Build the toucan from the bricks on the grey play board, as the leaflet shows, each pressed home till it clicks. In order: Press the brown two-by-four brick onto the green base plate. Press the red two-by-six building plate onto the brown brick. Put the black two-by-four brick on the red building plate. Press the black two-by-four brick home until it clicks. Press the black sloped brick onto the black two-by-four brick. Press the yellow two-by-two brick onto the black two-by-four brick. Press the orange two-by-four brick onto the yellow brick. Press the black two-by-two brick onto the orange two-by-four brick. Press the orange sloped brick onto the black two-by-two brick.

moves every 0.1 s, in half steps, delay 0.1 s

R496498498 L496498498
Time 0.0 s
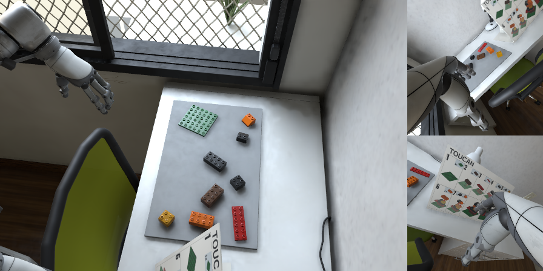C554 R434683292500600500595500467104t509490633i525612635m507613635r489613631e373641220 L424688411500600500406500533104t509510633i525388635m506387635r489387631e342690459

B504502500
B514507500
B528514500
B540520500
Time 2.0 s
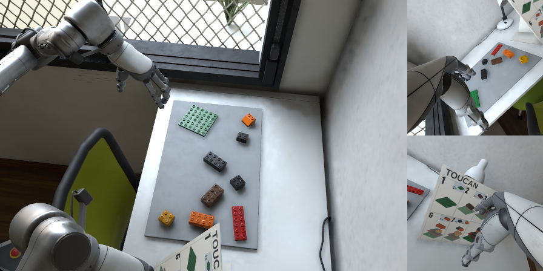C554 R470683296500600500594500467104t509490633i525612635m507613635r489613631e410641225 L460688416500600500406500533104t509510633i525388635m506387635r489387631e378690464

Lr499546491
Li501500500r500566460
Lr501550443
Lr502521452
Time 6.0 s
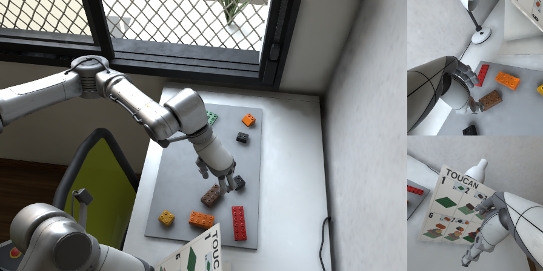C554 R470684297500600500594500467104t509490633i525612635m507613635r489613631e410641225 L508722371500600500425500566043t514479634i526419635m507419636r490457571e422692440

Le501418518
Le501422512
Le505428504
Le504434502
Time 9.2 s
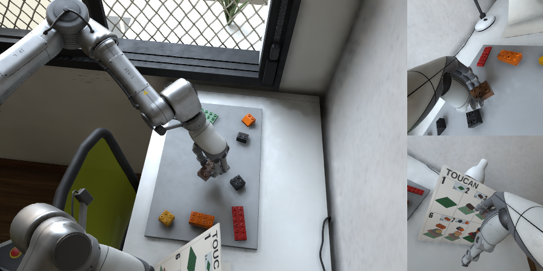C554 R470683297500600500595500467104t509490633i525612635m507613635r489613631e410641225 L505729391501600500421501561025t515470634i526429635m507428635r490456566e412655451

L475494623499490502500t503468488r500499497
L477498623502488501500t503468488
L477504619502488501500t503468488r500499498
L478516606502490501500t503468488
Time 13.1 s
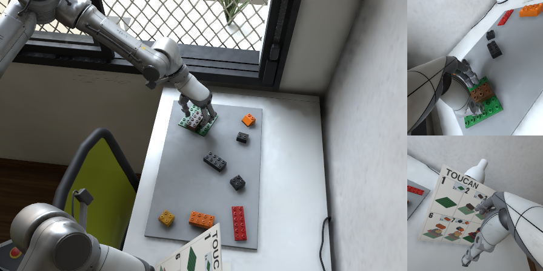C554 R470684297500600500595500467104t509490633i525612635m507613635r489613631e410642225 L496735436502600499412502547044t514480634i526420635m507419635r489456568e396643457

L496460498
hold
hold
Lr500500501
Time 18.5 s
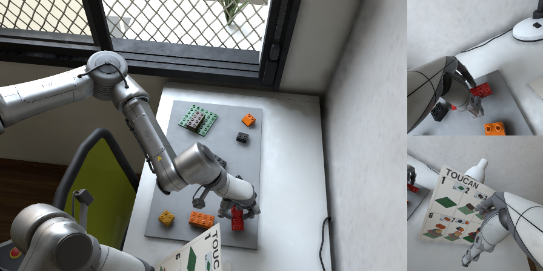C554 R470684296500600500595500467104t509490633i525612635m507613635r489613631e410641225 L524737356500599483400501501013t516471622i518430624m507453576r489456567e435678429

L453488628502524501500t501491498i501509497m500500498r500499498
L455496629502524501500t501490497i501510496m500500497r500500498
L455498629500524500500t501489497i502511495r500500498
L454498631499524502500t501488497i502512495r500500498
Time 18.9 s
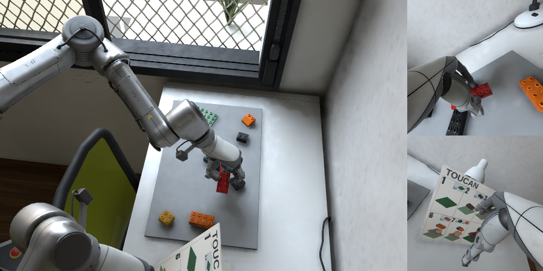C554 R470684297500600500595500467104t509490633i525612635m507613635r489613631e410641225 L515733382498599484401501517013t516470622i518430624m507453573r489455565e420665446

L451498632501522503500t501488497m500499498
L453496632502522501500t501487496i502513494r500499498
L454496631502524501500t501486496i502514494m500499498
L455498627502524501500t501485495
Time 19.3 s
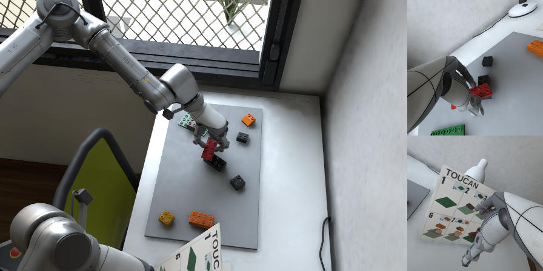C554 R470684297500600500595500467104t509490633i525612635m507613635r489613631e410642225 L505733409495599485406501533013t516470623i518430624m507452571r489455563e406652454

L457496614500522500500t502484495i503515493m500500498r500500499
L467496586500516500500t502484495
L477496555502510501500t502484495r500499499
L488496525501506503500t501484495
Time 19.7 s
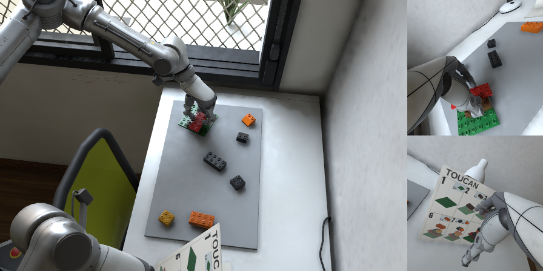C554 R470684297500600500595500467104t509490633i525612635m507613635r489613631e410642225 L497733433494599486411501546013t516470623i518430624m507452569r489454561e400646456

L494496508t501489496i501511495r500499499
L497498501t501493498i501508497m500499499
Lt501493498
Lt501493498i501508497
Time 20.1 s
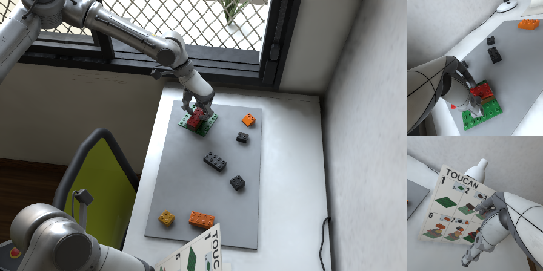C554 R470684296500600500594500467104t509490633i525612635m507613635r489613631e410642225 L496733436493599487413500549013t516470623i518430624m507452568r489453560e399646456

L498498504491494505500t501493498
L498500505482490510500
L498502504485492509500
L497504501
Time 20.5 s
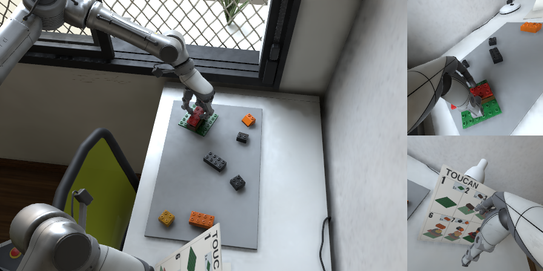C554 R470684296500600500595500467104t509490633i525612635m507613635r489613631e410642225 L496733437490598481411500546014t516470623i518430624m507451567r489453560e400648456

L498504499
L498504499
L498504499
L496506498t501492497
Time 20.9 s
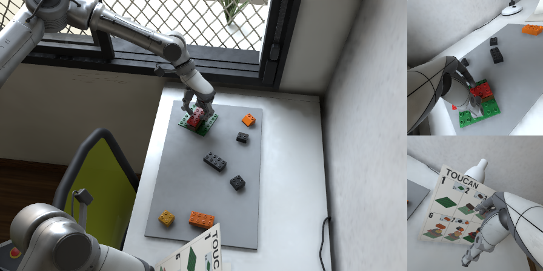C554 R470684296500600500595500467104t509490633i525612635m507613635r489613631e410642225 L496735437489597478410500544014t516470623i518430624m507451567r489453560e401649456

Lt501490497i501509497
Lt501488497i501511496
Lt502487496i502512495
Lt501485496i502513495
Lt502484495i503515494
L499502497500502500500t502484495
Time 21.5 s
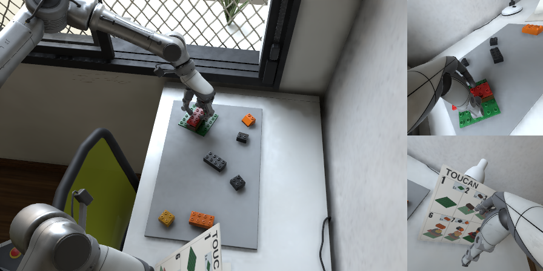C554 R470684296500600500594500467104t509490633i525612635m507613635r489613631e410642225 L496735437489597478410500544014t516471622i518430623m507451567r489453560e401649456

L499502497500504500500t502484495
Lt502484495
L497504497t502484495
hold
hold
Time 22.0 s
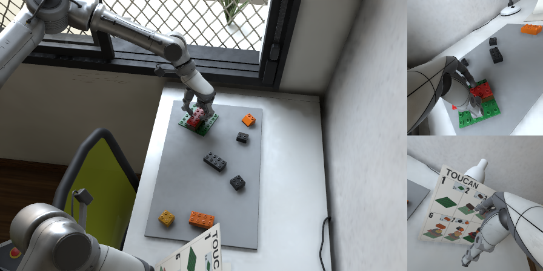C554 R470684297500600500595500467104t509490633i525612635m507613635r489613631e410642225 L496735437489597478411500545014t516471622i519430624m507451567r489453560e401650456

L495506496516500494500t503478492i503520490
L494510493530500487500t503476492i503521490
L494516493533500484500t503476492
L494524493526502486500t503476492
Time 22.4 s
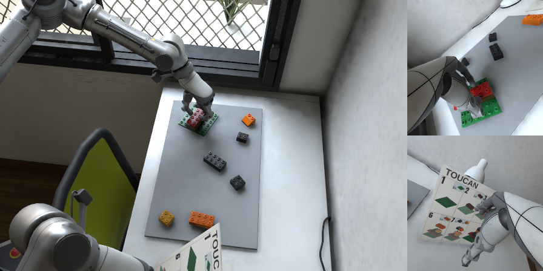C554 R470683296500600500594500467104t509490633i525612635m507613635r489613631e410642225 L496735437495599491411499545014t516471622i519430624m507451567r489453560e400647456

L496532494515502491500t503476492
L495538496t502476492i504522489
L495534498t502475492i504521490
Lt502475493
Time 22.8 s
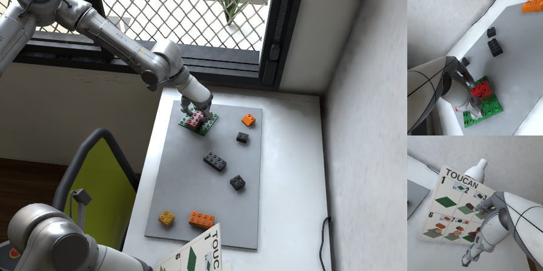C554 R469683296500600500595500467104t509490633i525612635m507613635r489613631e410642225 L496737436501600501411501546015t516472621i518431623m507451567r489453560e398645457

Lt502475493
Lt502475493
Lt502481496i503516494
L496514498t501494499i501506498
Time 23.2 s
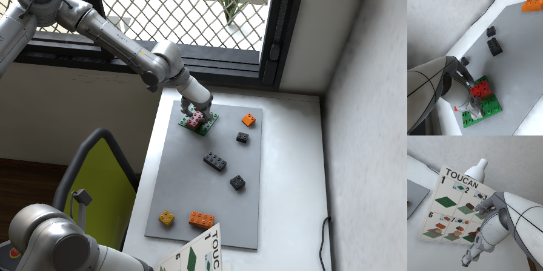C554 R470684296500600500594500467104t509490633i525612635m507613635r489613631e410642226 L497738436501600501411500546015t516472621i518431622m507451567r489453560e398645457

L495502498t500501500i500500501
L495496498i500499500
L496490498t500501500i500499500
hold
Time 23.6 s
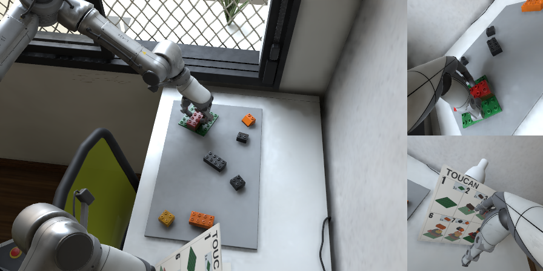C554 R470684297500600500594500467104t509490633i525612635m507613635r489613631e410642225 L497738436500600500411499546018t516474621i518429623m507451567r489453560e398645457

Lt499502500i499498500
L496496498t499506500i498491500m500501504r500502503
Lt499505501m500501506r500503507
Lm500501506r500503507
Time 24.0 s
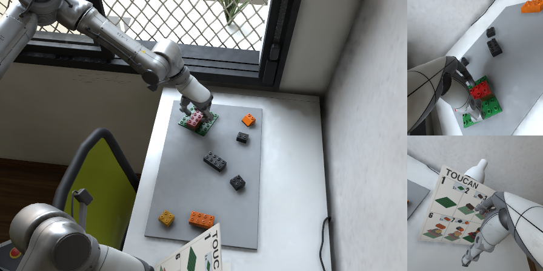C554 R470683296500600500594500467104t509490633i525612635m507613635r489613631e410641225 L496737436500600500411500546024t515478621i517424623m507452569r489454562e397644457

L496496498t500500501m500500507r500501506
L496484498m500500506r500500504
L498470499m500501505r500500503
L499462497m500501503
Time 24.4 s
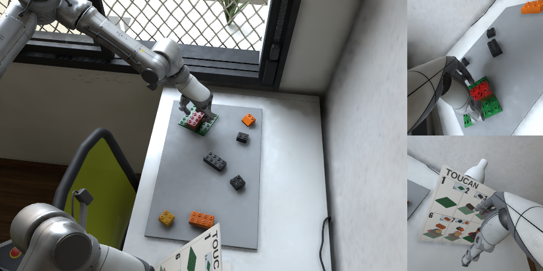C554 R470684297500600500595500467104t509490633i525612635m507613635r489613631e410642225 L496735436500600501411500546027t515479622i517420623m507452578r489456570e397644457

L497462497r500500501
L496474498
hold
L498498499
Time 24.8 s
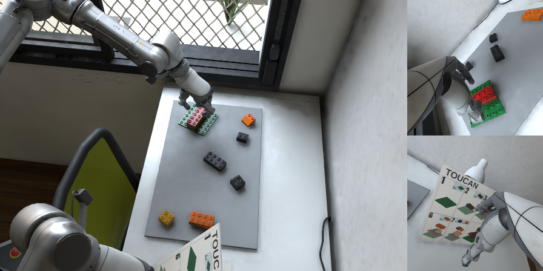C554 R470683296500600500594500467104t509490633i525612635m507613635r489613631e410642225 L496729436500600501411500546026t515479622i517420623m507453580r489456571e395641457

hold
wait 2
Lt500501501i500498502m500500501
Lt499506506i501491508m499499512
Lt496516511i504480512m498490534
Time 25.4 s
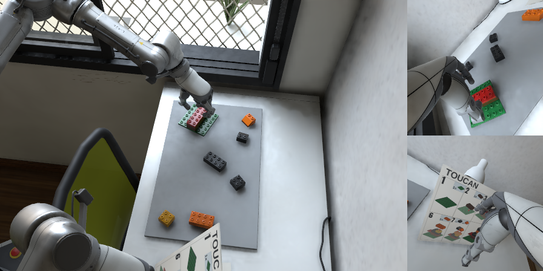C554 R470684297500600500594500467104t509490633i525612635m507613635r489613631e410642225 L496729436500600500411500546028t515480623i517418624m507453581r489456571e395641457

Lt495525510i508474509m499460550
Lt496523504i507482504m500444541
Lt498514500i505493501m502452519
Li502496499m502473502
